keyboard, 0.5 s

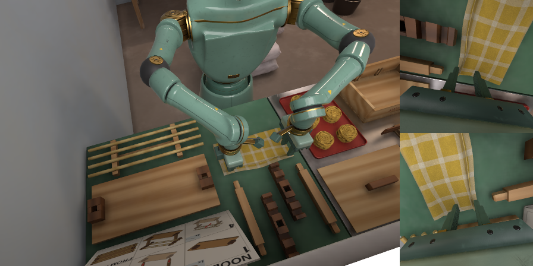R 39 697 313, 0 100 1, 25 1 -97, 34. L 244 691 361, -1 100 -2, -25 2 97, 34. Base. Camera 731, -7 84 53, 100 9 0

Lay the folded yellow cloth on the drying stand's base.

R> a17 r17 w68 L> a18 r16 w68
